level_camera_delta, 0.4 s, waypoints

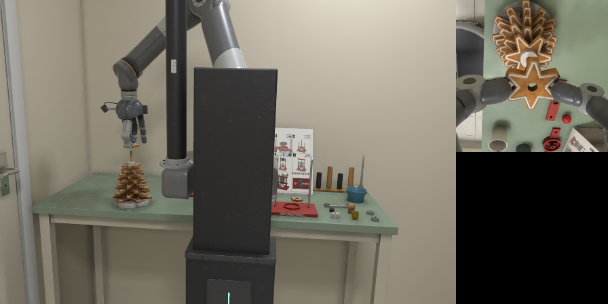R -359 262 1426, -1 100 8, -2 -9 100, 38, tips 0 -32 158, 30 97 176, 0 29 160, -30 95 176. Base. Camera 491, 0 19 98, 100 -2 0

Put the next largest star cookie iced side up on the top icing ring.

R499506501500500499485t500504498i500500500m500492497r500501500 B500500500
